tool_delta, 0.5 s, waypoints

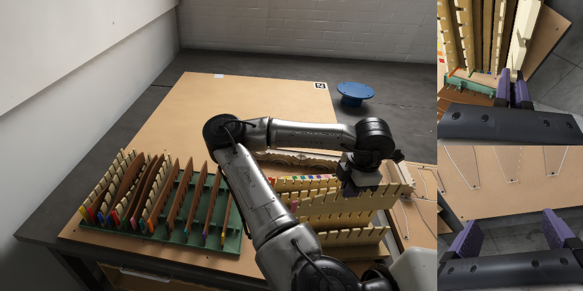R 803 536 358, 0 100 0, 98 0 -20, 94. L 340 514 429, 5 100 1, 6 0 -100, 6. Camera 756, 0 64 77, 100 1 0

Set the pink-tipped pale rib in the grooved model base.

R500500500 L497500587500500500494
